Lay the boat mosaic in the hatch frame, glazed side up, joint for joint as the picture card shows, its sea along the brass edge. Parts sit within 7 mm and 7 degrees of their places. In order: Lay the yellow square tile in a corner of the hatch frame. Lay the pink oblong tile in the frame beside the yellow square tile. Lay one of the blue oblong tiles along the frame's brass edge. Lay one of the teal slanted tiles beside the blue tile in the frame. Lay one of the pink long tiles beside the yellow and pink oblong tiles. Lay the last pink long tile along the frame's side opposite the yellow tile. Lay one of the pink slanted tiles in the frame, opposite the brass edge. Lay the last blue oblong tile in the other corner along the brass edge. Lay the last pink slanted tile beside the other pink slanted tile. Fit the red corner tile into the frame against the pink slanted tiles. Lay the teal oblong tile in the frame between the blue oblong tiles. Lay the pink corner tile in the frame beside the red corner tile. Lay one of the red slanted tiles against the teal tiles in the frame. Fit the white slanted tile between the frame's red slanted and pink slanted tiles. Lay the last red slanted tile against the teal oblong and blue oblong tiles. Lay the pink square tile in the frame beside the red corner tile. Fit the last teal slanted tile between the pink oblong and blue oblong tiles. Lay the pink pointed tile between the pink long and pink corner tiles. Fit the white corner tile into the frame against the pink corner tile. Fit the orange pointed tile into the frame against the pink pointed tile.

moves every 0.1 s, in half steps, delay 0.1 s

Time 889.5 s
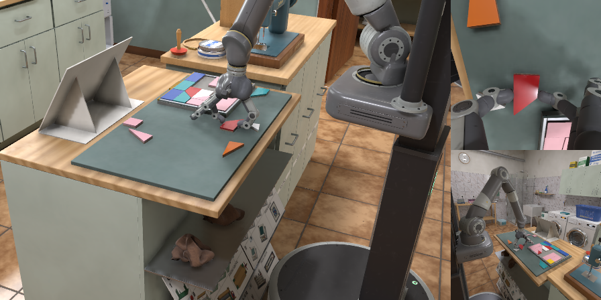C529 R516688632496600502408496540043t500466658i530620661m500532660r470625657e562532612

Rt500506500m500490500
Rm500495500
Rt500500499m500499499
Rt500502499i500497502m500497498r500497503
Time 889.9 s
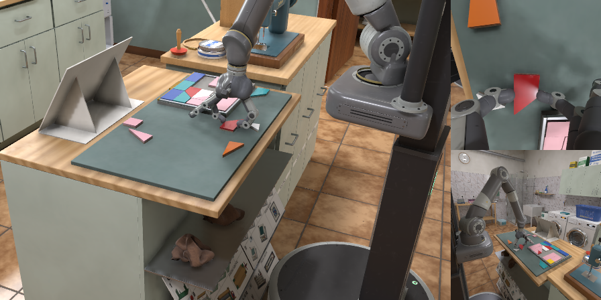C529 R516688632496600502409496540038t500468659i530625657m500530661r470625657e562532612

Ri500495504m500497498r500494505
Ri500493506m500496499r500494505
Ri500492506r500495504
Ri500492506r500494504
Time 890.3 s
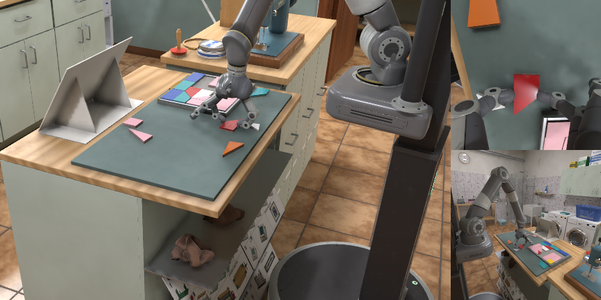C529 R516688632496600502408496540038t500468658i530619662m500530660r470619662e562532612

R500500500r500494504
R500498500i500496503r500494504
R500496500i500497502r500496503
R500496500
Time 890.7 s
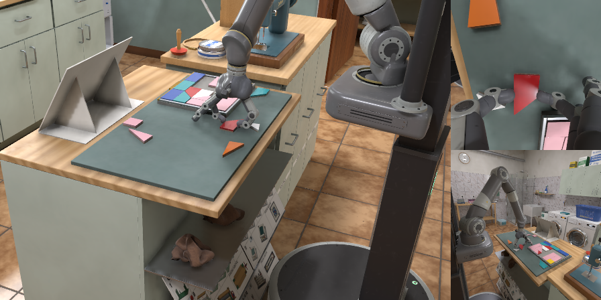C529 R516688632496600502408496540038t500468658i530612667m500529660r470613666e562532612

R500496500
R499492503
R495476513
R490460529
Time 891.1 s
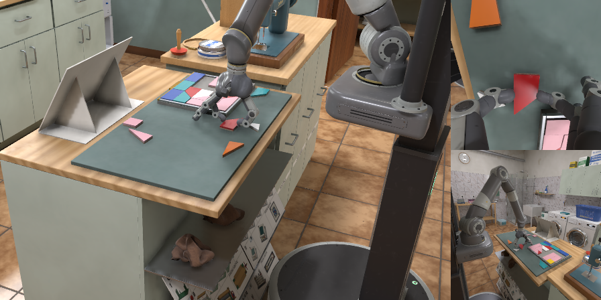C529 R516686633496600502408496540038t500468658i530610668m500529660r470611668e563531612

R484456550
R477462569
R471476583500498500500
R466486592
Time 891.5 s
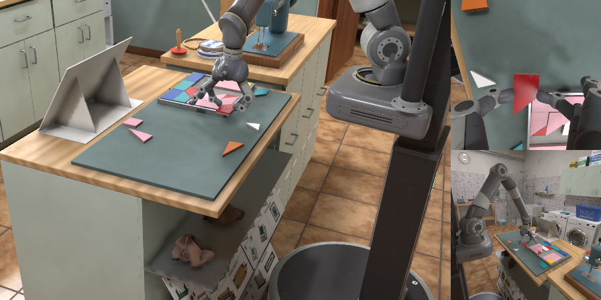C529 R512677645496600502408496540038t500468658i530610668m500529660r470611668e567528616

R465494594
R466498596
R466500596
R466498596501498502500
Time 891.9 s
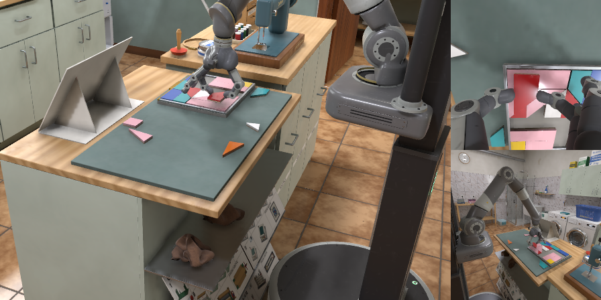C529 R504676666496600501408496539038t500468658i530610668m500529660r470611668e562533626

R468498595e473534542
R468500595e473538542
R465502594
R467504593500498500500
